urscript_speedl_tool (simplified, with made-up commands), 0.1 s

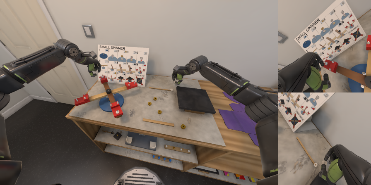R 260 412 536, 0 100 0, -20 0 98, 4, tips 18 32 107, 18 58 108, 7 43 69, -9 41 61, -21 40 55. L -276 338 526, 0 100 0, -20 0 -98, 15, tips 17 -25 107, 17 -68 108, 6 -43 74, -10 -40 66, -21 -39 59. Base. Head 3 44. Camera 518, 0 69 72, 100 0 0

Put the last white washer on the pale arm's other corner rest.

right: speedl(in_tool([0.000, 0.000, 0.000, 0.00, 0.00, 0.00]), a=5)
right: rq_move(253)
right: set_thumb([0.000, 0.000, 0.000])
right: set_index([0.000, 0.000, 0.000])
right: set_middle([0.000, 0.000, 0.000])
right: set_ring([0.000, 0.000, 0.000])
right: set_little([0.000, 0.000, 0.000])
left: speedl(in_tool([0.000, 0.000, 0.000, 0.00, 0.00, 0.00]), a=5)
left: rq_move(215)
left: set_thumb([0.000, 0.000, 0.000])
left: set_index([0.000, 0.000, 0.000])
left: set_middle([0.000, 0.000, 0.000])
left: set_ring([0.000, 0.000, 0.000])
left: set_little([0.000, 0.000, 0.000])
set_base([-0.006, -0.001, -0.51])
set_head([0.00, 0.00])
